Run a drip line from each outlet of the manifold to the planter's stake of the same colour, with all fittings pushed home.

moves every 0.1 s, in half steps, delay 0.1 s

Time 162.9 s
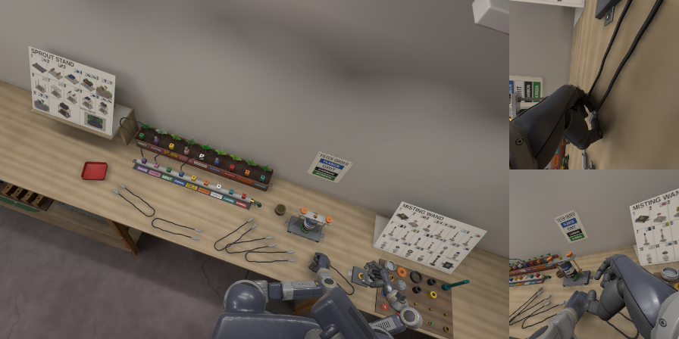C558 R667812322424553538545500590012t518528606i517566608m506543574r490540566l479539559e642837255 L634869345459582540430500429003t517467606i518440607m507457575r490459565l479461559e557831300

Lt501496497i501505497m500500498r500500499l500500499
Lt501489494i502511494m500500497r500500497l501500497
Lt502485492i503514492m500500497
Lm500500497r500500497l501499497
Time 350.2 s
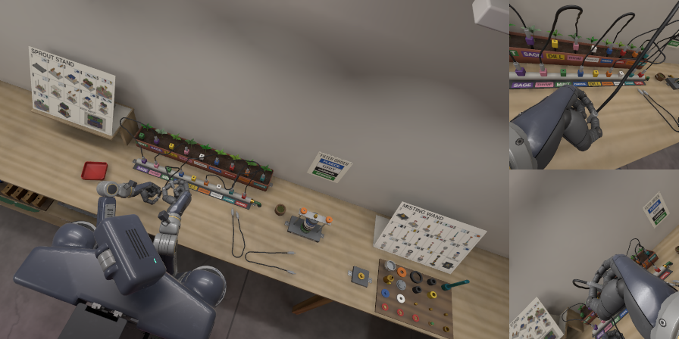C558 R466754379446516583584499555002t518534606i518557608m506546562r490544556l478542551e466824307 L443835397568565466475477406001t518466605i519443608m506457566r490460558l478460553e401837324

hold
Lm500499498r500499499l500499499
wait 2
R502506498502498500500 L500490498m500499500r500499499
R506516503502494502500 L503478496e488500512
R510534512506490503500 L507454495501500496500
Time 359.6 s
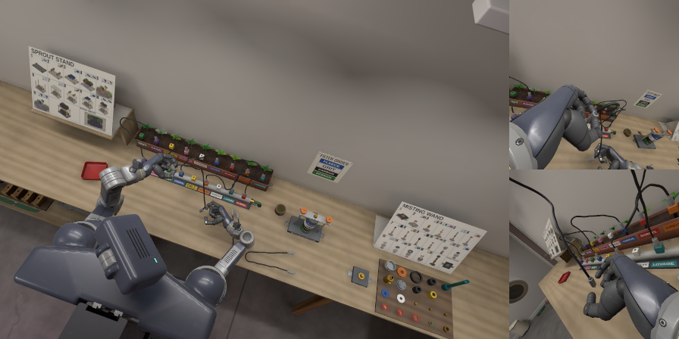C558 R496834384402521503503498600018t517524606i517570608m506543574r490540566l479539559e500837295 L468760396585552499497502400001t517466606i519443608m506455563r490457556l478458551e400808377

R498498500
hold
hold
hold
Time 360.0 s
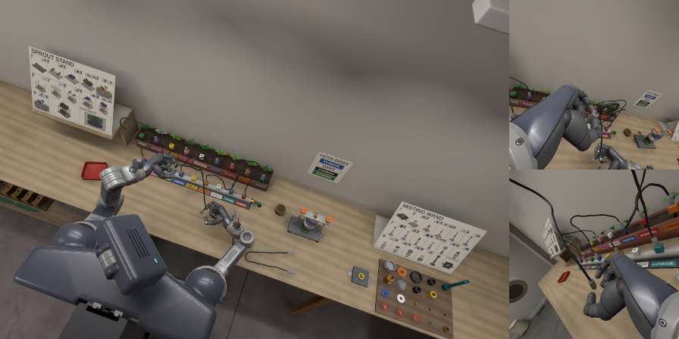C558 R496834384402521503503499600018t517524606i517570608m506543574r490540566l479539559e499837295 L468760396585552499497502400001t517466606i519443608m506455563r490457556l478458551e400808377

hold
hold
hold
hold
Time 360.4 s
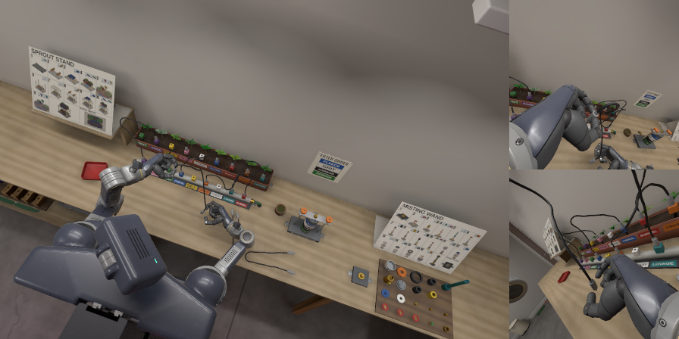C558 R495834384402521503503499600018t517524606i517570608m506543574r490540566l479539559e499837295 L468760396585552499497502400001t517466606i519443608m506455563r490457556l478458551e400808377

hold
hold
R498500498
R498502500500498502500
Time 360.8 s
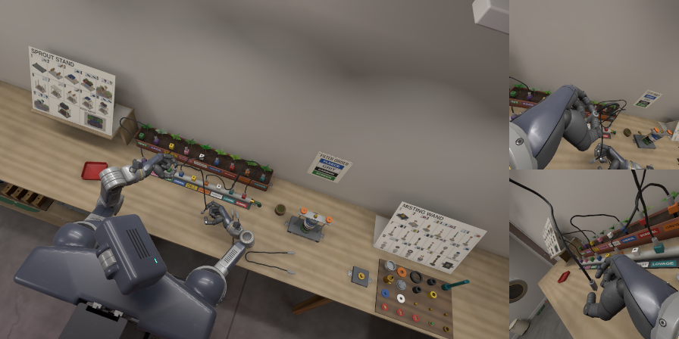C558 R495834384402521503503499600018t517524606i517570608m506543574r490540566l479539559e499837295 L468760396585552499497502400001t517466606i519443608m506455563r490457556l478458551e400808377

R495506503499498504500
R493506507497500504500
R491506506497500504500
R493506505
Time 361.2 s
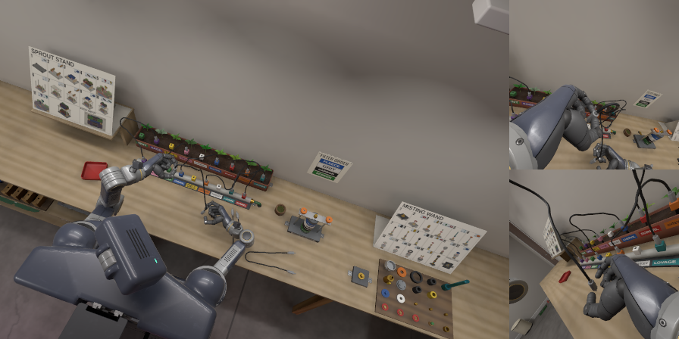C558 R495835385402519502502500600018t517524606i517570608m506543574r490540566l479539559e499837296 L468760396585552499497502400001t517466606i519443608m506455563r490457556l478458551e400808377

R495504503498500502500
R496500501
hold
hold
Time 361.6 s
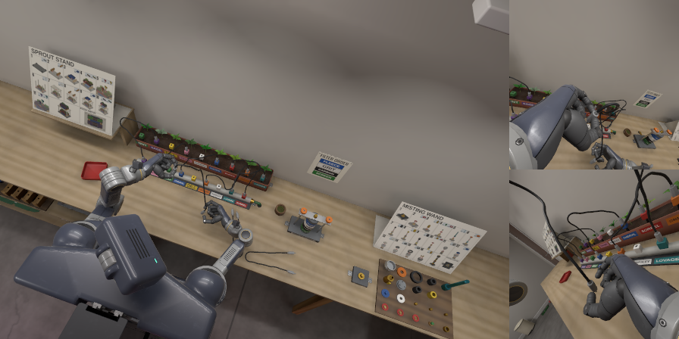C558 R493836386402517501502502600018t517524606i517570608m506543574r490540566l479539559e499837296 L468760396585552499497502400001t517466606i519443608m506455563r490457556l478458551e400808377

hold
R496498499t501505500i501495500
R490496498
R492496497i500495500
Rt500502500i500495500
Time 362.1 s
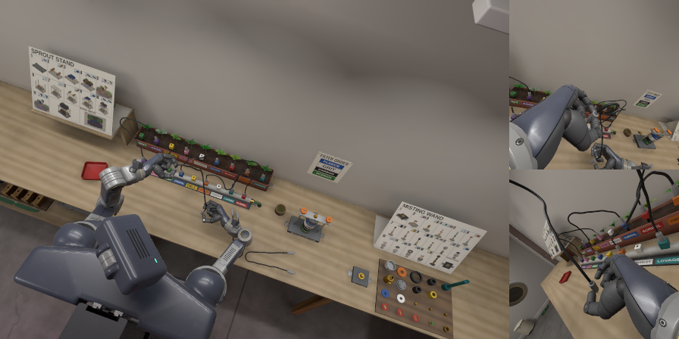C558 R492836386402518501502502600012t518528606i518566608m506543574r490540566l479539559e499837295 L468760396585552499497502400001t517466606i519443608m506455563r490457556l478458551e400808377

Ri501495500
Rt500502500i501495500
Rt500503500i501495500
Rt500504500i500495500
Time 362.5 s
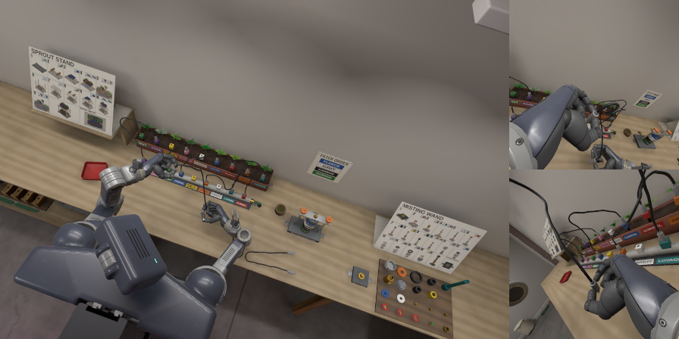C558 R492835386402518502502502600007t518530607i518560608m506543574r490540566l479539559e499837295 L468760396585552499497502400001t517466606i519443608m506455563r490457556l478458551e400808377

Rt500504500i500495500
Rt500501499i500497499
Rt501508495i502491494m500500498r500500498l500501499
Rt502515492i503486490m500500497r500500497l501500497
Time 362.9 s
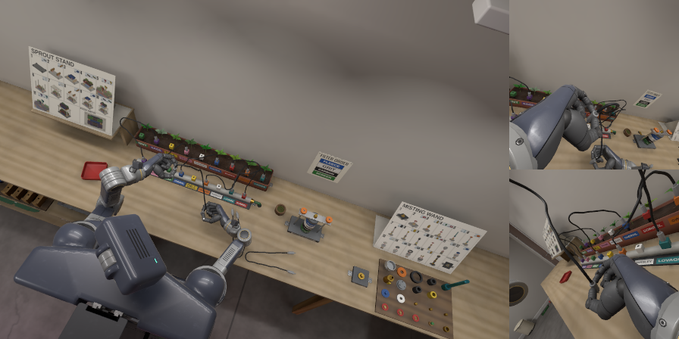C558 R492835386402518502502502600004t517532607i518558609m506543574r490540566l479539559e499837295 L468760396585552499497502400001t517466606i519443608m506455563r490457556l478458551e400808377

Rt502516491i503485489m500500497r500500497l501501497
Rt502517491i503483489m500500497r500500497
Rm500500497r500500497l500500498
Rm500500497r500500497l500500498
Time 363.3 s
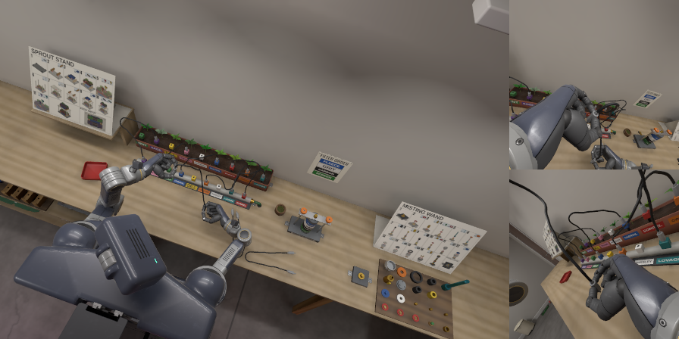C558 R492835386402518502502502600001t518534605i520557608m506543570r490540562l479540556e499837295 L468760396585552499497502400001t517466606i519443608m506455563r490457556l478458551e400808377

Rm500500497r500500497l500500498
hold
Rm500500497r500501497l500501498
hold
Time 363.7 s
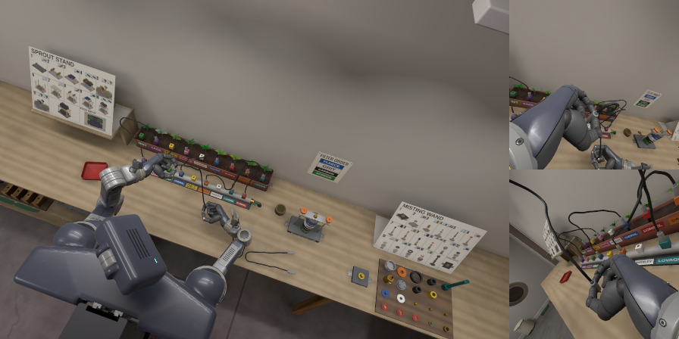C558 R492835386402518502502502600001t518534606i519557608m506543566r490540559l479540554e499837295 L468760396585552499497502400001t517466606i519443608m506455563r490457556l478458551e400808377

R500500498500504500500 L502502502500498500500
R502502500497508504500m500501498r499501499l500501499 L504506511500496500500
R505504505495516507500 L508512526500492500500
R509506508492528513500 L514522547500484500500
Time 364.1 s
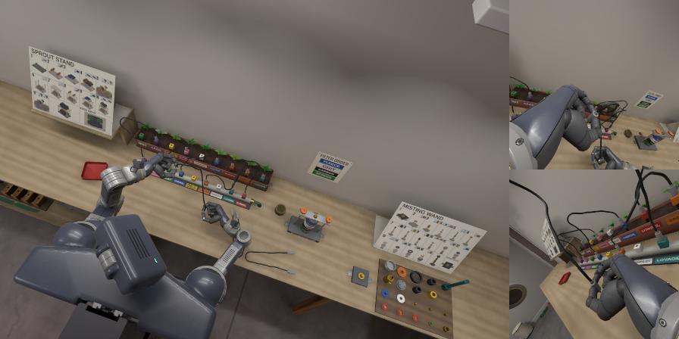C558 R492836386401516506506503600001t518534606i519557608m506544563r490542557l478541551e500837292 L469761398585552500499502400001t517466606i519443608m506455563r490457556l478458551e400809376

R511508508491536515500m500501500r500502499 L521530565498478498500e501522482
R513510508491538517500 L523532575499478496500e503522482
R513512506491540517500 L525532579499478496500e509520485
R513512504493542515500 L524532583499478494500e512516488
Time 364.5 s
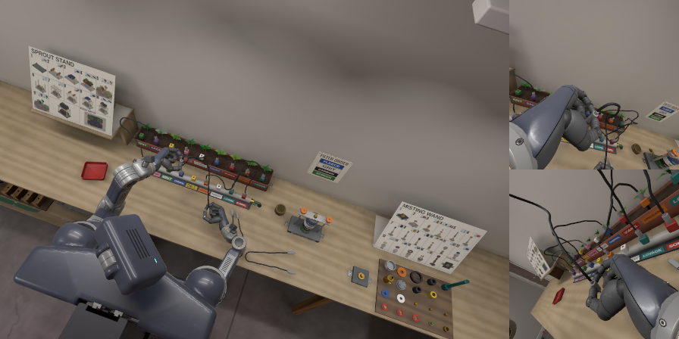C558 R495837389404507527528511595002t518534606i519557608m506545563r490543556l478542551e505837279 L473767411585551511512501401001t517466606i519443608m506455563r490457556l478458551e401813374

R515510505496544513500 L524532585501478494500e514512488
R517508507496544511500 L523534589503480494500e514508492
R517508509497544508500 L522534591503482492500
R516506513497544506500 L521534591502482490500
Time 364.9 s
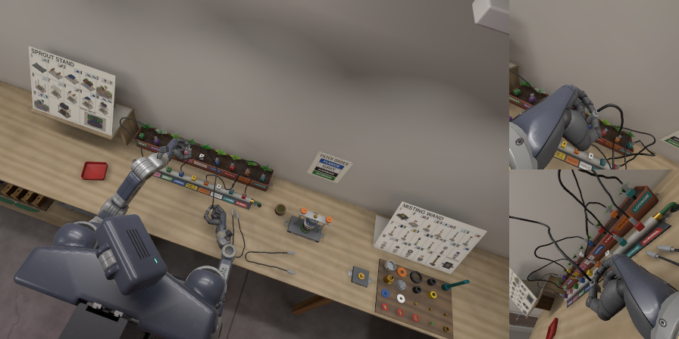C558 R499840392419499559558520579002t518534606i519557608m506545563r490543556l478542551e513833263 L479776434584548526529500404001t517466606i519443608m506455563r490457556l478458551e404815371

R516506515497544504500 L519534589504484490500
R515504519496542499500 L517536586506484491500
R514500527496540497500e478508522 L514542582506484489500t503486494i504518486e514498500
R512496535497540495500e481514537 L515548578506486489500
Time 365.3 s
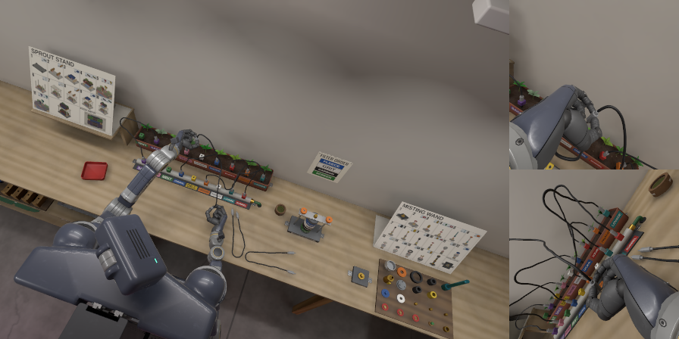C558 R503841396440500580578523559002t518534606i519557608m506545563r490543556l478542551e512833263 L483783452583543535539500408001t517466606i519443608m506455563r490457556l478458551e407815371

R515496541494542491500 L510556569506486491500
R510498546490540488500 L507566550503490492500
R511496553488540488500 L505572529
R508494556486540485500 L502576513
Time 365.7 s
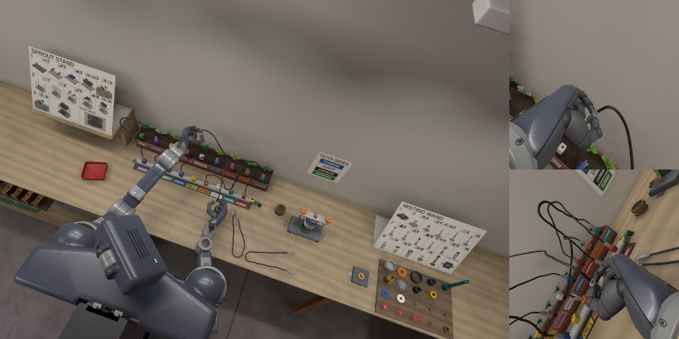C558 R507841408470508595594519528002t518534606i519557608m506545563r490543556l478542551e508837278 L486798468582536544547501412001t518466606i519443608m506455563r490457556l478458551e411817369

R506494560483538483500 L500580502500498498500
R505496562478536484500 L498582500
R504500560474534485500t502515492i503482488 L498580500e500516478
R502508557472532485500 L500576498e499514482
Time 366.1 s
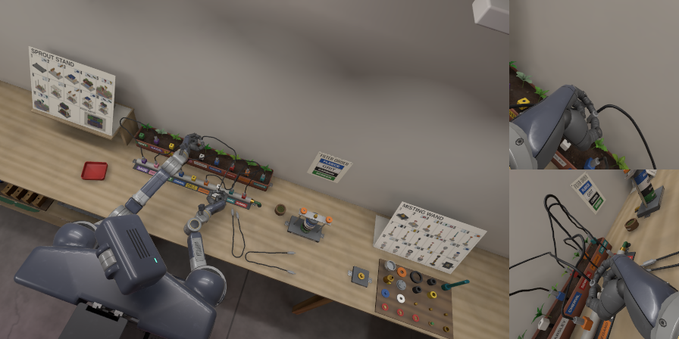C558 R510841420496522598599510502002t518534606i519557608m506545563r490543556l478542551e503837296 L486813469582535544547500412001t518466606i519443608m506455563r490457556l478458551e411821364

R501516551474526487500 L500570498e505512483
R503522539479518490500 L501560496e509510485
R503524527487512496500 L499544496e508506489
R502520513 L499528496e505502495
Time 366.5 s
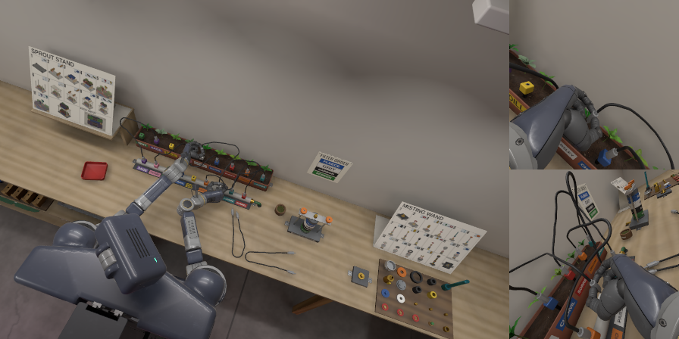C558 R511846432519540590598498481002t518534606i519557608m506545563r490543556l478542551e495831318 L486831469582535544547500412001t518466606i519443608m506455563r490457556l478458551e412825359

R501512504 L500514498
hold
hold
hold
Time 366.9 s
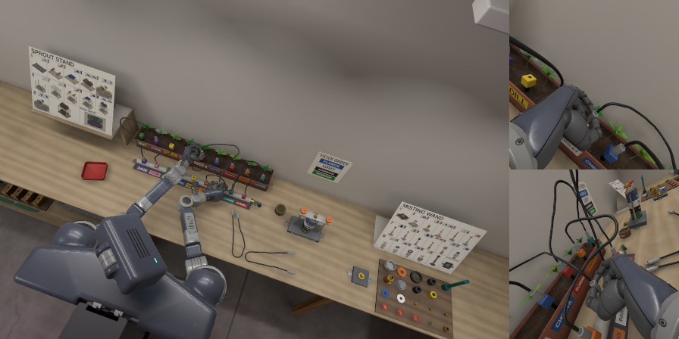C558 R511848433520541589598498479002t518534606i519557608m506545563r490543556l478542551e495830319 L487834469582535544547500412001t518466606i519443608m506455563r490457556l478458551e412825359

hold
hold
hold
L498496500
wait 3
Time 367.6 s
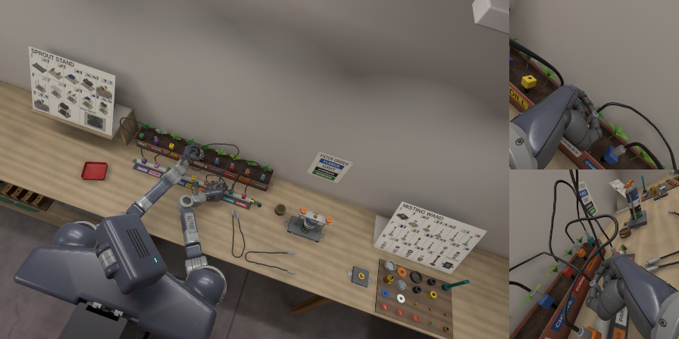C558 R511848433520541589598498479002t518534606i519557608m506545563r490543556l478542551e495830319 L486833469582535544547500412001t518466606i519443608m506455563r490457556l478458551e412825359

L501500496502500500500
R500504498504500499500t503517491i504480485 L501504496504500501500t503484493i505520484
R500510498506500499500t503518491 L501510494504500501500t503483492
R500512498504500501500 L501512494i505520483
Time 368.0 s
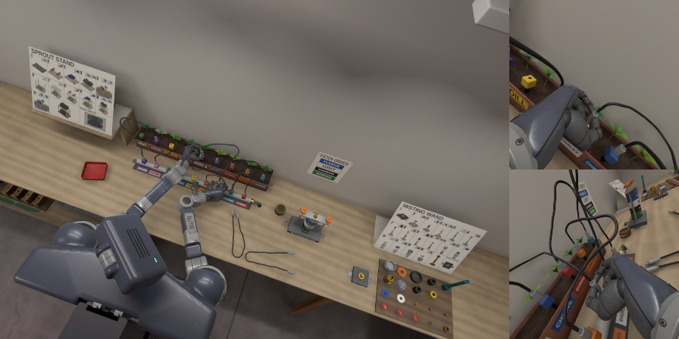C558 R511849433520539590598498479002t518534606i519557608m506545563r490543556l478542551e495830319 L486834469582535545547502412001t518466606i519444608m506455563r490457556l478458551e413825358

R500510500 L499512496502500498500
R500512500 L498516500
R498516500498500498500 L498522498504500499500
R498522498497500495500 L498528498506500501500
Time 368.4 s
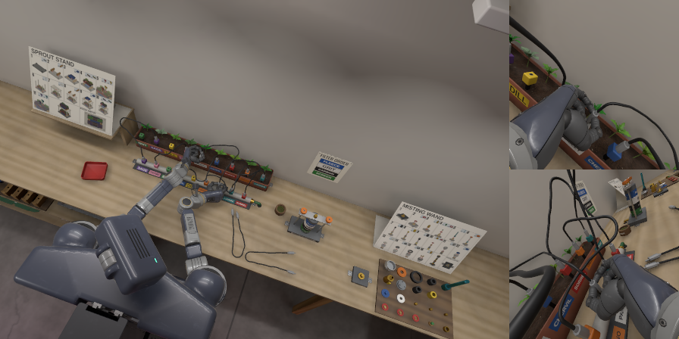C558 R511851434520538590598498479002t518534606i519557608m506545563r490543556l478542551e495830319 L487836469582534546548503412001t518466606i519444608m506455563r490457556l478458551e414826357

R498530498497498495500 L498538498506500501500
R500536500497498495500 L498544498504500501500
R500538500494500497500 L499548496504502501500t501481489i504519487
Rt500519489i504481487 L497548493
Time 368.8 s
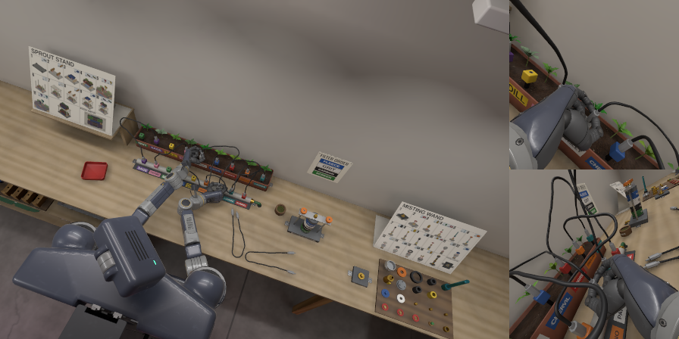C558 R511853434521537590598494480001t520535605i519557608m506545563r490543556l478542551e495829321 L487838469582531548548508413001t520466605i519444607m506455563r490457556l478458551e419826354

R498532498
hold
hold
R500532498496500499500t499520489i505478485
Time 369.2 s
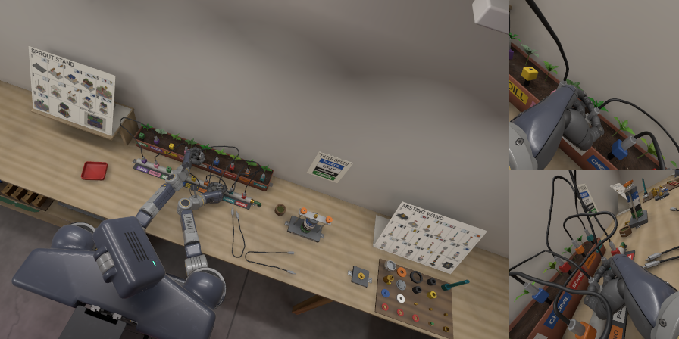C558 R511853434522538590598493479000t522536604i519557608m506545563r490543556l478542551e495829321 L487841469582531548548509413000t522464603i519442607m506455563r490457556l478458551e423826353

R500536498496500497500t499521487i505477483 Lt499484493
R500534498496500497500i506476483
Rt498521487i505476483
hold
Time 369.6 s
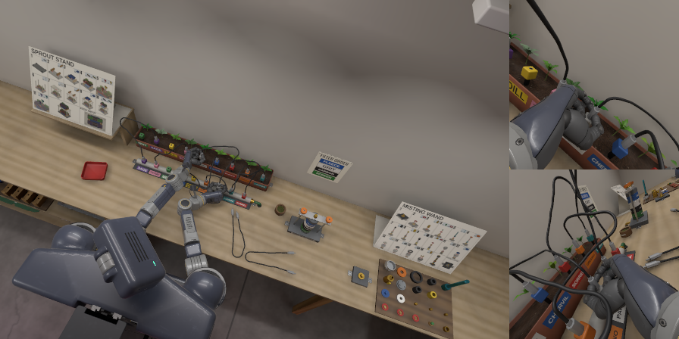C558 R511854434522537590597491479000t523536604i519557608m506545563r490543556l478542551e495829322 L487841469582531548548509413000t522463603i519442608m506455563r490457556l478458551e423826353

hold
R500516498498500500500t497519489i504478485r500499501
R502502498500500500500t497508497i502489493m500499505r500498503l501499503
R502498498t495497501i499503498m500498508r500499505l501497505
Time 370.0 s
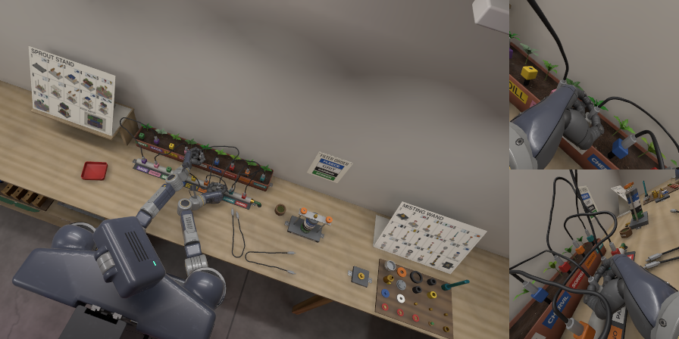C558 R511854434522537590597491480000t523536604i519557608m506545563r490543556l478542551e495829321 L487841469582531548548509413000t522463603i519442608m506455563r490457556l478458551e423826353

R500498500t495492503i498509499m500500506r500499505l500499504
R500498500t495491503i499509499m500500506l500499502
R500496500t497493501i499506501m500500502r500500502l500500502
Rt499499499i500501500m500500503r500500502
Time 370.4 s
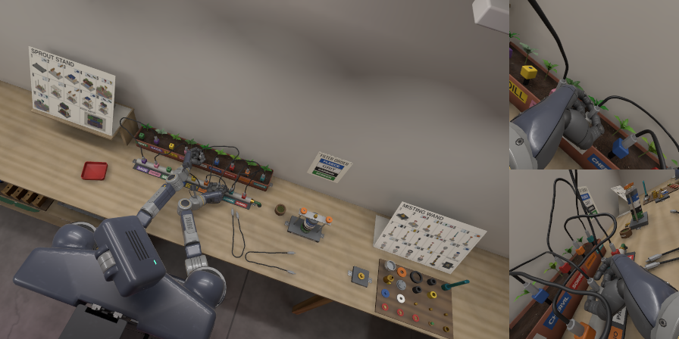C558 R511853434522537590597491479014t517526607i517567607m506544572r490541562l478539556e495829321 L488842469582532548547509412000t522462603i519443608m506454562r490457556l478458551e423826353

Ri500499500m500500502r500500502l500500502
R500500500i500499500r500500502
Rr500500502l501500502
hold
Rr500499501
hold
R500502502
hold
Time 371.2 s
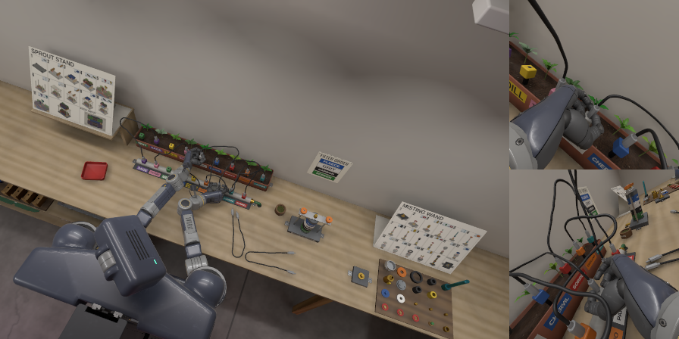C558 R511853434522537590597491479012t517528606i517566608m506544574r490541566l479539560e495829321 L488842469582532548547509412000t522462603i519443608m506454562r490457556l478458551e423826353

hold
hold
R498490500493500505500
R496478499484500511500
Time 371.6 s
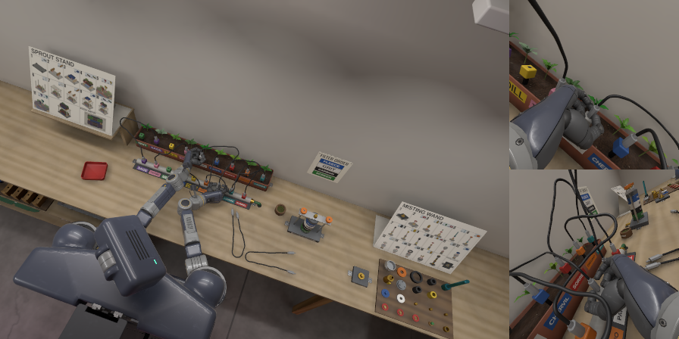C558 R511853434522538590598491479012t517528606i517566608m506544574r490540566l479539560e495829321 L488842469582532548547509412000t522462603i519443608m506454562r490457556l478458551e423826353

R496474501481500515500
R496476501481500513500
R498486500488500508500
R500496500
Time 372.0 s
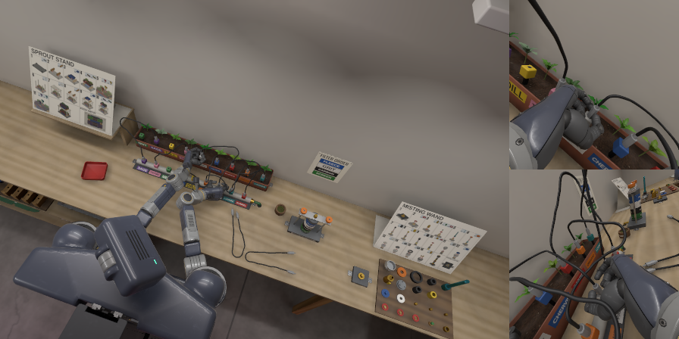C558 R510848434518551584598498480012t517528606i517566608m506544574r490540566l479539560e493829321 L488842469582532548547509412000t522462604i519443608m506454562r490457556l478458551e423826353

hold
Rt501504500i501496500
Rt501505500i501495500
Ri500495500
Ri500495500
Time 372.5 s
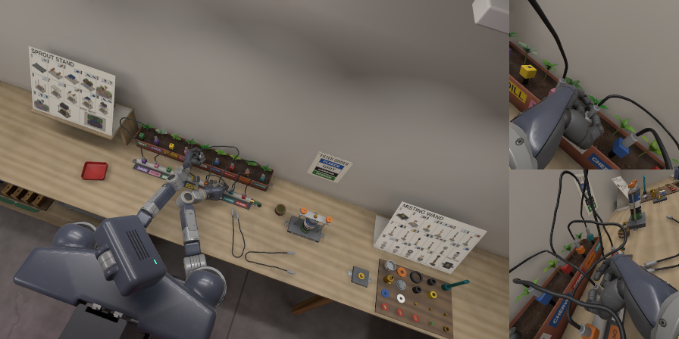C558 R510848434518552584598499480007t518532606i518562608m506544574r490540566l479539560e493828322 L488842469582532548547509412000t522462604i519443608m506454562r490457556l478458551e423826353

Rt500501500i501495500
Rt500502500i501495500
Rt500503500i501495500
Rt500503500i500495500
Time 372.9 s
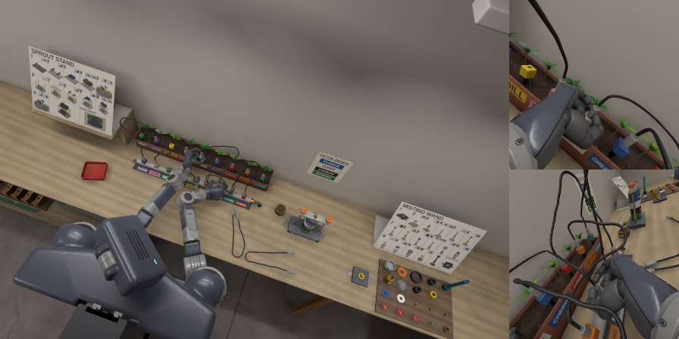C558 R511848434518552584598499480001t518534606i519556608m506544574r490540566l479539560e493828322 L488842469582532548547509412000t522462604i519443608m506454562r490457556l478458551e423826353

Rt500503500i500495500
Rt500499500i500499500
Rt500504497i501495497m500500499r500500499l500500499
Rt501508496i502492495m500500497r500500497l500500497
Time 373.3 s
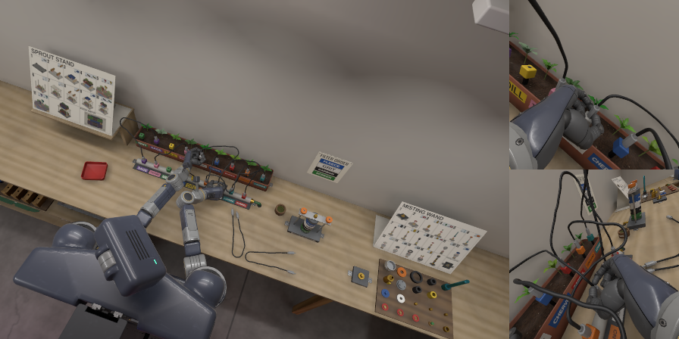C558 R511848434518552584598499480000t518535607i519554609m506544574r490540566l479539560e493828322 L488842469582532547547509412000t522462604i519443608m506454562r490457556l478458551e423826353

Rt501510495i502490494
Rm500500497r500500497l501500497
Rt501510495m500500497r500500497
Rt501509496i502491495m500500497l501501498
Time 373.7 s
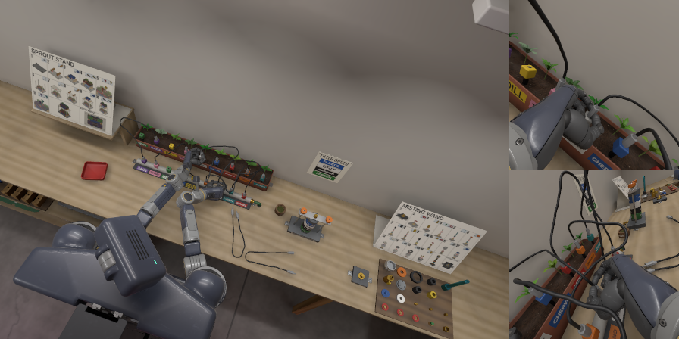C558 R511848434518552584598499480000t518536606i519553608m507544570r490540561l479539556e493828322 L488842469582532547547509412000t522462604i519443608m506454562r490457556l478458551e423826353

Rt501510495i502490494m500500497r500500497l500500498
Rm500500497l500500498
Rm500500497r500501497l500500498
Rt501512494i502488493m500500497l500501498
R500502498t502517490i504484488
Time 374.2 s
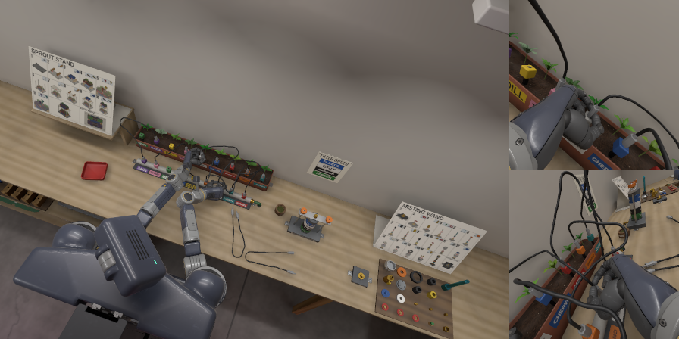C558 R511848434518552584598499480000t518536606i519553608m507544566r490541558l479540553e493828322 L488842469582532547547509412000t522462604i519443608m506454562r490457556l478458551e423826353

R502502498t502518489i503483487m500501498r499501499l500501499
R502510498t502519489i503483487l500501499
R502518498m500501499r500501499
R500526498498502500500t502518489r500501499
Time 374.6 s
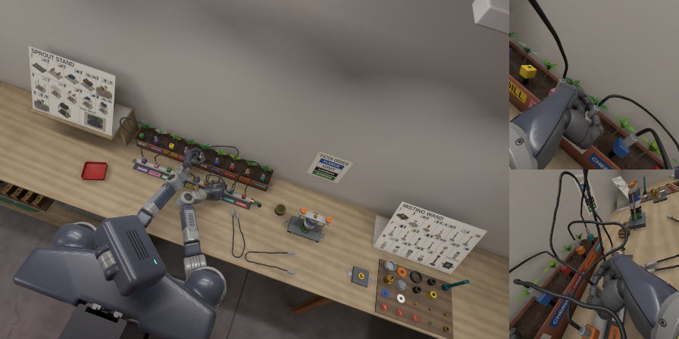C558 R511848434518551584598499480000t518537606i519552608m507545563r490542557l478541551e493829321 L488842469582532547547509412000t522462604i519443608m506454562r490457556l478458551e423826353

R501534496r500501499
R503540496
R505546495
R505546495
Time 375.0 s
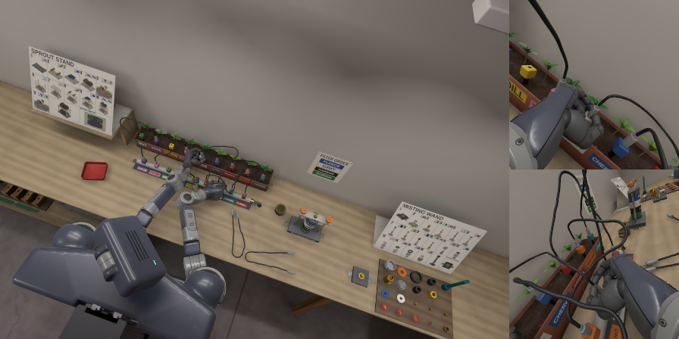C558 R510849434518550585598498480000t518537605i520552607m507545563r490543556l478541551e493828322 L488842469582532547547509412000t522462604i519443609m506454563r490457556l478458551e423826353

R503546492
hold
hold
R503550492t502520490i503481488
R503552492t502520489i503481487
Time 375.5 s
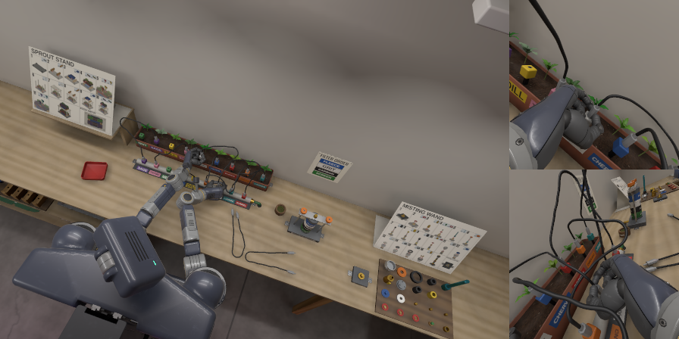C558 R510849434518549585598499480000t518537604i520552607m507545563r490543556l478541551e493828322 L488842469582532547547509412000t522462604i519442609m506454563r490457556l478458551e423826353

R503552492
Rt502520489i504480487
hold
hold
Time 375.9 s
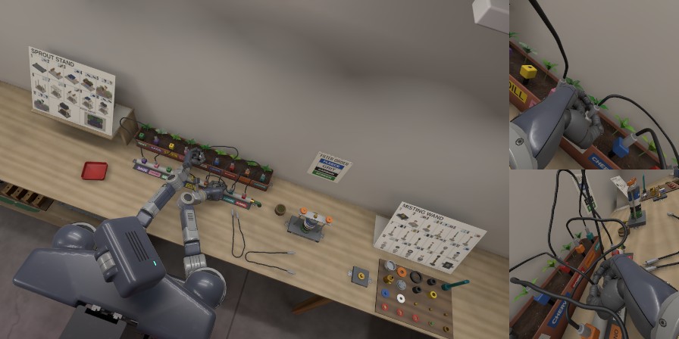C558 R511850434518550585598499480000t518537604i520553607m507545563r490543556l478541551e493828322 L488842469582532547547509412000t522462604i519442609m506454563r490457556l478458551e423826353

R501520496496500499500 L495506495
R500500500498502500500 L501492496500500500500
R500496502502502500500 L501490496
R498496500
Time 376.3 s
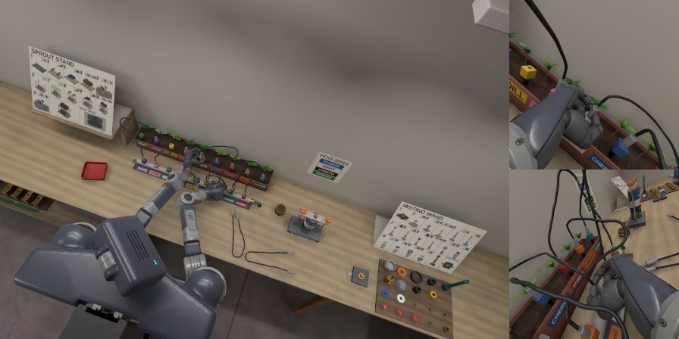C558 R511849434519551584598499479000t518537605i519552607m507545563r490543556l478541551e493829322 L488841469582533548547509412000t521462604i519443609m506454562r490457556l478458551e421827353

hold
hold
Rt503520487
hold
Rt502519488i504482486 Lt500491495i503513492
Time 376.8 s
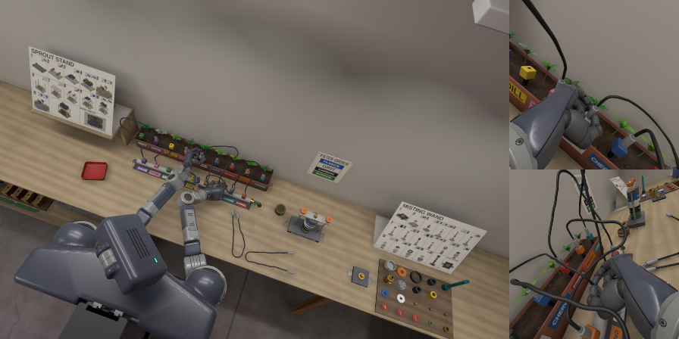C558 R511849434519550585598499479000t518537605i519552608m507545563r490543556l478541551e493829321 L488841469582532547547509412000t520461604i518443609m506454563r490457556l478458551e421827353

R500500500500500500500t501510495i502492493m500500502r500500503l500499501 L499496496502500500500t500498499i500503499
R500502500t500498500i499506498m500500505r500499504l501498505 L498498498t500501500i500499500
Rt499491501i498513500m500499506r500498508l501498508 L498500498500500500500t500503501i500498499
R500500498t500489502i498513500r500499504 Lt500504501i500497499
R501500496i499509501m500500503r500500502 L496500497t500506501i500493499m500500502r500501501l500501501
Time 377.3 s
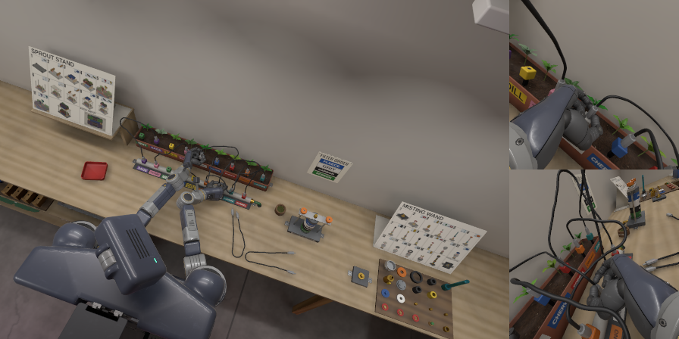C558 R511849434519550585598499479002t517535605i518559606m507545568r490541561l479539556e493828321 L488841469582533548547509412001t520463604i518440610m506455563r490457556l478458551e421827353

R498498489t500497500i500502500m499500505r500500502 L491498492t498507502i499492499m500499505r500503503l500500503
R496496479l500500501 L480494486t498505501i499496499m500501507r500502506l500501504
R493494472t500501500m500499503r500500502 L476488488m500502509l501503504
R489494468r500500502 L485480493t499501500r500500503l501502504
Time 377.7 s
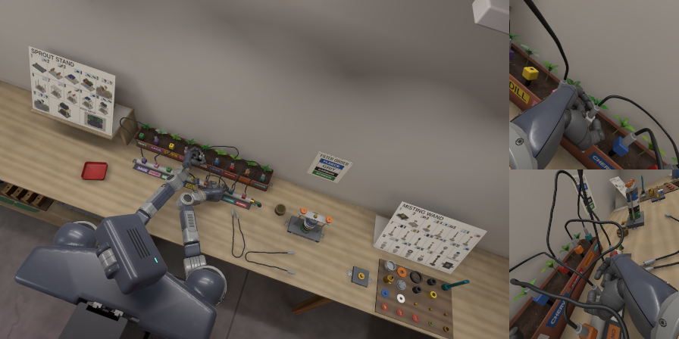C558 R511849431519550585598499479013t517527606i518566607m506544573r490541565l479539560e493830318 L486841467581533548548509413012t518471606i517433608m506455569r490460561l478459554e417828352

R485494461r500499501 L494468497i500501500r500500502l501501504
R478494441 L498446498r500500502
R471492424 L500428498r500500502
R471492414 L501418496r500500502l500500501
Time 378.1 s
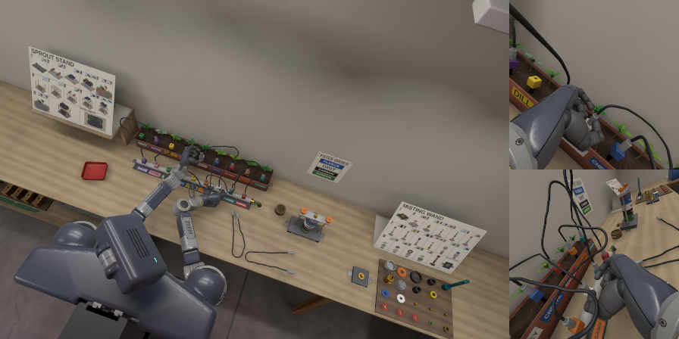C558 R506848421519550585598499479012t518528607i518566607m506543574r490540566l479539560e495834308 L484832467581533548548509413011t518472606i517434608m506457574r490460564l479461559e412827355

R481488413 L501414496r500500502e482484531
R502484417502498500500 L500412498e486482532
R525484425506492499500 L498414498e492480531
R548486435512484500500 L497416491e493480527
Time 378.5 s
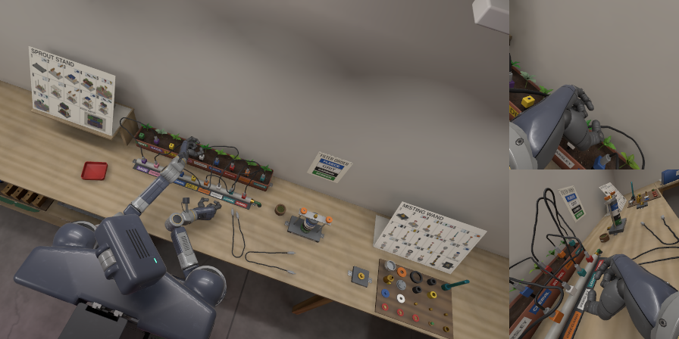C558 R504845402517549585598499481012t518528607i518566607m506543574r490540566l479539560e502837293 L484813467582533548547509412011t518472606i517434608m506457574r490460566l479461560e409824361

R560486446518476501500 L491422482
R559486456522470502500 L481432470499504504500
R553488463522466504500 L473444459499508508500
R550490468522466504500 L466458449498514510500
